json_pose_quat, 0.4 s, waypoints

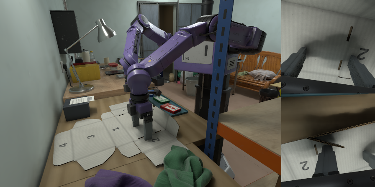R 547 -38 41, 2 21 -98, 20 96 21, 0. L 637 106 15, 1 0 -100, 20 98 0, 92. Base. Camera 933 506 340, -57 -75 -33, -78 62 -6
{"right": {"position": [0.547, -0.038, 0.041], "rotation": [0.002, -0.099, -0.989, -0.108], "gripper": 0.000}, "left": {"position": [0.637, 0.106, 0.015], "rotation": [0.004, 0.099, 0.995, 0.000], "gripper": 0.092}, "base": [0.000, 0.000, 0.000]}

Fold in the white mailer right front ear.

{"right": {"position": [0.547, -0.081, 0.049], "rotation": [-0.006, -0.099, -0.991, -0.091]}, "left": {"position": [0.637, 0.106, 0.002], "rotation": [0.002, 0.099, 0.995, 0.000]}}
